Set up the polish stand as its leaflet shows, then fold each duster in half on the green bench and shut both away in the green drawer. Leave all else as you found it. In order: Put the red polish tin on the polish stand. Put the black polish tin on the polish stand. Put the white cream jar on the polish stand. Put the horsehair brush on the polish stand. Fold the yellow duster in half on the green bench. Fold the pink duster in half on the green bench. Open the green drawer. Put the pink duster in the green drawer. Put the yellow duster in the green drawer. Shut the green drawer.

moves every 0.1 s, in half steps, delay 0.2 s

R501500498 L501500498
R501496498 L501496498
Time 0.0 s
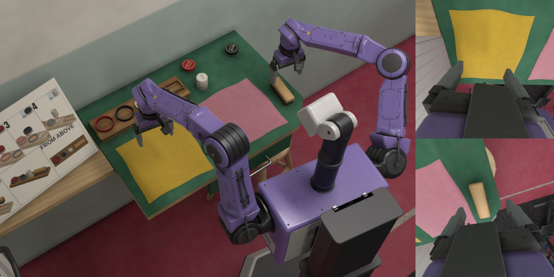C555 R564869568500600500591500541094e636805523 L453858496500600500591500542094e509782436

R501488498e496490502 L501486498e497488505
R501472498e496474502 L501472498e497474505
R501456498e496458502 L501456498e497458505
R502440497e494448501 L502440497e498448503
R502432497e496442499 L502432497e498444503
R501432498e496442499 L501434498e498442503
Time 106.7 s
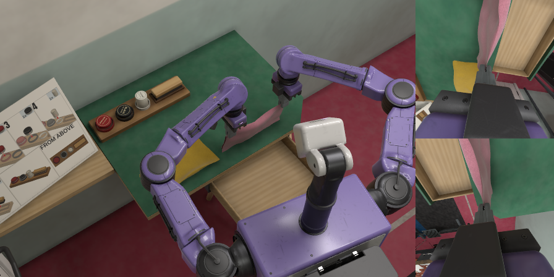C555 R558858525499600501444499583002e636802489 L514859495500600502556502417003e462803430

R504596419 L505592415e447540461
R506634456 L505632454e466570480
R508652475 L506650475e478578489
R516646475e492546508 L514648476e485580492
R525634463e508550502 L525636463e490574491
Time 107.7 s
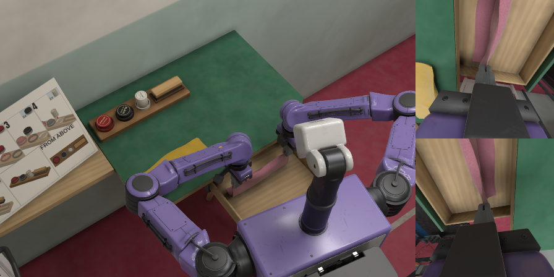C555 R565896500500600500443500582002e645816487 L520896469500600500557500418003e454822425

R543568440 L543570440e503542495
R536554449 L536554449
R530542458 L530542458
R521528472 L521528472
L514516485
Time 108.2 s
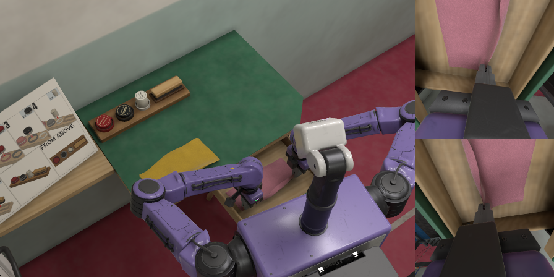C555 R573909488500600500443500582002e651821483 L528909458500600500557500418003e457829426

hold
hold
R504504501
hold
R504502501500500500518 L502502500500500500516
R504500499 L502502499
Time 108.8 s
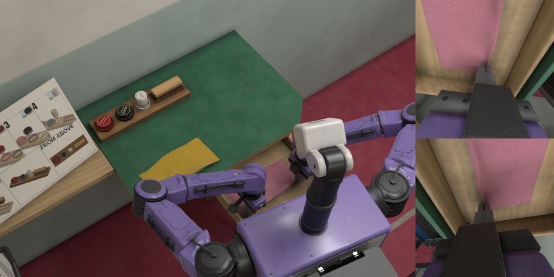C555 R574911486500600499443500582002e652822483 L529911456500600500557500418003e457830426

R506498493 L505500495500500500503
R512494482 L512496484
R520488474 L518486477
R520468474 L520466474e491484496
R518444477 L517442479e487472495
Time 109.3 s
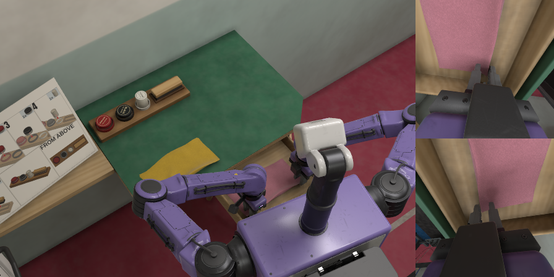C555 R575910485500600500443500582020e654821482 L530911454500600500557500418020e457829426

R511412486 L514414485e481452494
R508386494 L506392493e481432494
R502368499 L499376498e476420488
R494362501e505464495 L490368500e470416479
R466374504498498500500e467446519 L467378503e454424459
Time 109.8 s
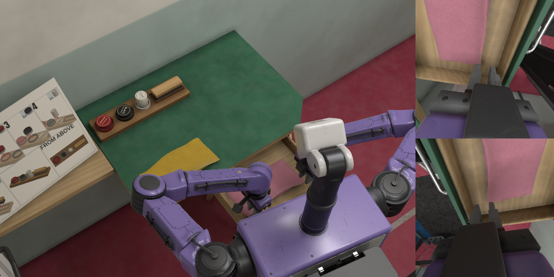C555 R577896481500600500443500583020e660815478 L532897451500600501557500418020e456820427

R432394509498498500503e428444543 L441396507500498502503e442438441
R398428515498496500500e387444564 L409424512e427460417
R373460518e359456570 L385452517498496500505e422482402
R360486519500496498500e343470564 L368474519e417502390
R354498518500496500504e336484554 L360490519498496500500
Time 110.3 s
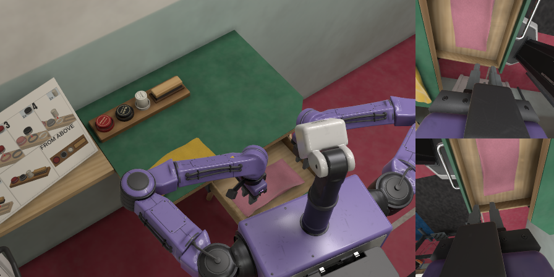C555 R568875483500600499443500582023e650807484 L523876452500600501558501418025e447809418

R352504517 L358498519
R352504517500496502500 L357502516500496502504
R352504517501496502500e336504516 L354504518
R352504519501496502504 L354506518500496502500
R352506519501496502500 L354506518500496502500e470520407
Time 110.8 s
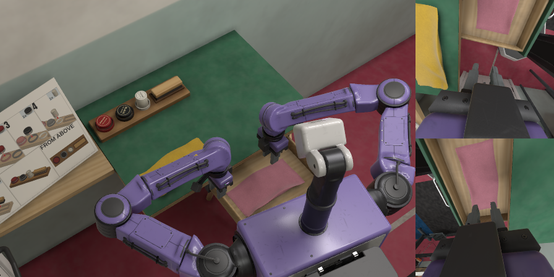C555 R540874486501600499441502580027e621804492 L497874455501600500559500419029e435811398

R352506519 L357504516500496502504e478518417
R356506518501496504500 L363504518500496502500e482518426
R367506516501496502503 L369504515
R388504513 L391504512
R415504511 L416502509500498502500
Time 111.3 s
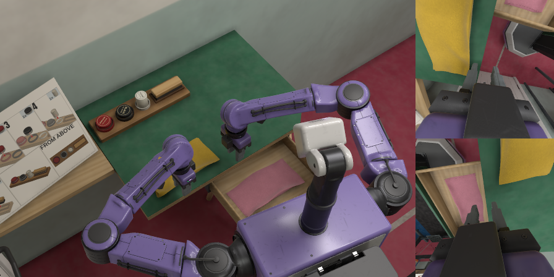C555 R512874489501600499439502579034e594807489 L469875458500600500561500421033e431813385

R449504507 L449500507
hold
hold
hold
hold
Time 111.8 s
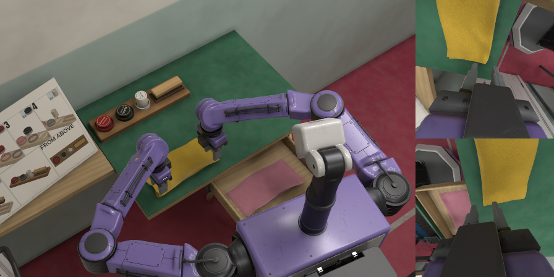C555 R498875491501600499438501578034e583809485 L456875460500600500562500421033e431814382

hold
R505518503501500502500 L503518503502500500500
R509536504505502505500e500522502 L505536505505502503500
R515556506506504508500 L509556506507504504500
R519566506508504508500 L509566506509504506500
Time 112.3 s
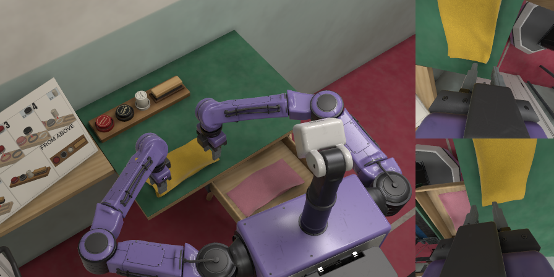C555 R498876491500600500438500578034e583810485 L456876460500600500562501422033e431814382

R517562506506504508500 L509562504507504504500
R511552505 L505552503
R507542504 L503542503
R504534501502500500491 L501534502501500502492
R501524504 L501524504
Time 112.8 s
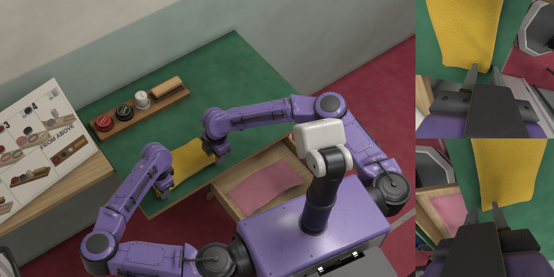C555 R501886492496600504440494580034e587814487 L457886461497600505560505420033e431818382

R499516506500500500492 L499514506500500500491
R496508509 L496508507
R496508509500500500491 L496508509498500500492
R495508513 L493508513
R495508511500500500495 L493508513498500500495
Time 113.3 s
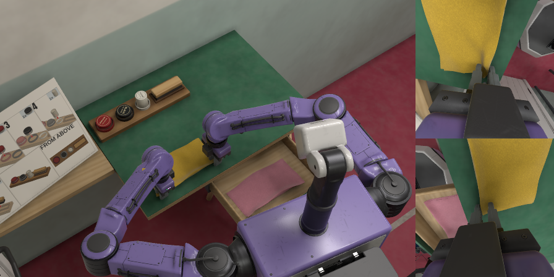C555 R500889493496600505440493580007e586815486 L456889462496600506560507420009e431818383

R493510513 L493510515
R493510515 L493510515
L493510513
hold
hold
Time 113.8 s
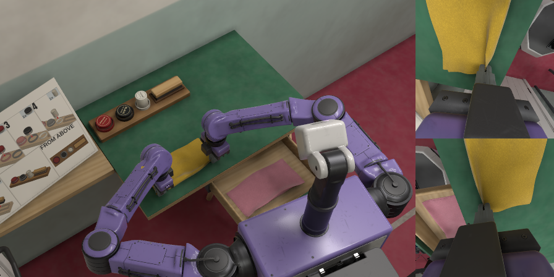C555 R499889494496600505440493580002e584816486 L456889463497600505560506420003e431818384

hold
hold
R499484506498500500500e491498496 L497484505
R499456504e493484496 L499456504499500498500e497490485
R497416503496502499500e489464495 L499416506497502497500e495480487
R501384502495502497500e486446491 L503384503495502497500e498470491
